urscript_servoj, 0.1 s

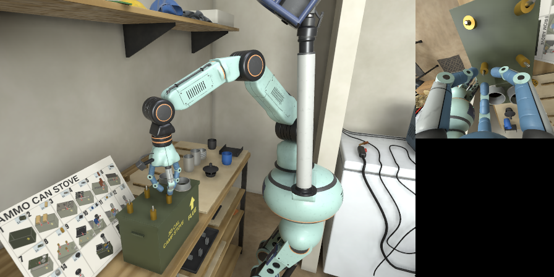R joints -56 36 75 -4 68 102, 322 479 234, -5 -3 -100, 71 -70 -2, 28, tips 0 -22 146, 19 11 147, -19 11 146. Torso joints 303. Base. Camera -66 1107 659, 35 -87 -34, -93 -37 0
servoj([-0.9706, 0.6363, 1.3057, -0.0641, 1.1925, 1.7772])
rq_move(205)
set_thumb([0.000, -0.022, 0.146])
set_index([0.019, 0.011, 0.147])
set_middle([-0.019, 0.011, 0.146])
set_torso([0.303])
set_base([0.000, 0.000, 0.0000])

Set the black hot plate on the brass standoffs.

servoj([-0.9709, 0.6349, 1.3023, -0.0639, 1.1985, 1.7772])
set_thumb([0.000, -0.023, 0.146])
set_index([0.019, 0.011, 0.146])
set_base([0.000, 0.000, 0.0001])
